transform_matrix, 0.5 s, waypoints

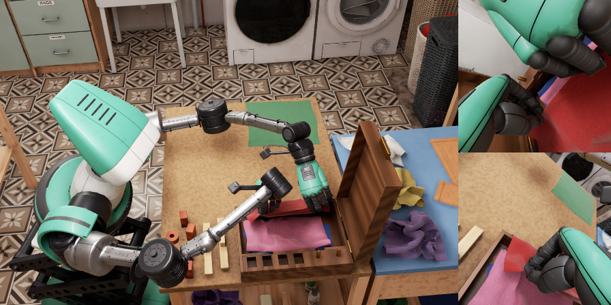R 603 -11 95, -2 -10 -99, -24 97 -9, 0, tips 14 39 123, 21 45 124, 5 48 126, -13 47 122, -28 49 109. L 749 25 91, 32 -1 -95, -21 97 -9, 0, tips 15 -41 125, 21 -54 126, 4 -51 127, -13 -47 122, -28 -49 109. Base. Camera 710 -876 1171, -16 70 -70, 98 18 -4
right matrix: -0.970 -0.243 -0.020 0.603 -0.240 0.965 -0.103 -0.011 0.044 -0.095 -0.995 0.095; gripper: 0.000; thumb: 0.014 0.039 0.123; index: 0.021 0.045 0.124; middle: 0.005 0.048 0.126; ring: -0.013 0.047 0.122; little: -0.028 0.049 0.109
left matrix: -0.923 -0.212 0.322 0.749 -0.229 0.973 -0.013 0.025 -0.311 -0.086 -0.947 0.091; gripper: 0.000; thumb: 0.015 -0.041 0.125; index: 0.021 -0.054 0.126; middle: 0.004 -0.051 0.127; ring: -0.013 -0.047 0.122; little: -0.028 -0.049 0.109
base: 0.000 0.000 0.000

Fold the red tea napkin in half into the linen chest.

right matrix: -0.970 -0.243 -0.009 0.609 -0.239 0.960 -0.144 -0.037 0.044 -0.137 -0.990 0.069; thumb: 0.017 0.055 0.117; index: 0.020 0.038 0.121; middle: 0.004 0.042 0.123; ring: -0.013 0.048 0.122
left matrix: -0.921 -0.200 0.334 0.754 -0.231 0.971 -0.056 0.000 -0.313 -0.129 -0.941 0.065; thumb: 0.017 -0.060 0.117; index: 0.020 -0.044 0.121; middle: 0.005 -0.043 0.123
